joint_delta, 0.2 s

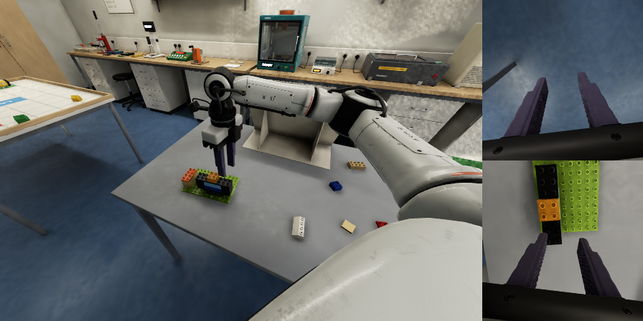R joints 89 38 -81 92 -91 98 22, 499 -190 130, 0 0 -100, 52 -85 0, 45. L joints 116 76 -115 93 -84 90 38, 432 473 122, 0 0 -100, -38 93 0, 45. Torso joints 300. Base. Head -30 41. Camera 143 -41 496, 65 -37 -66, -50 -87 0

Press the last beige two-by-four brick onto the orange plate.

R488604511573509502620500 L500500500501499500500500 B500500500 E501500
